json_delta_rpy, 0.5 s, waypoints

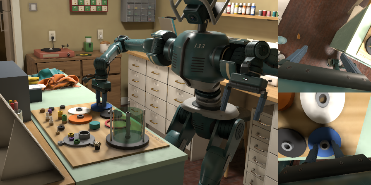R 291 -408 39, -1 -1 -100, -6 -100 2, 44. L 359 407 220, 34 0 -94, -1 -100 0, 110. Base. Camera 1332 928 575, -67 -69 -27, -72 70 2

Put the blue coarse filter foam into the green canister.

{"right": {"position": {"x": -0.3, "y": 0.4, "z": -0.6}, "grip": 0.35}, "left": {"position": {"x": 0.1, "y": -0.2, "z": -0.3}}}
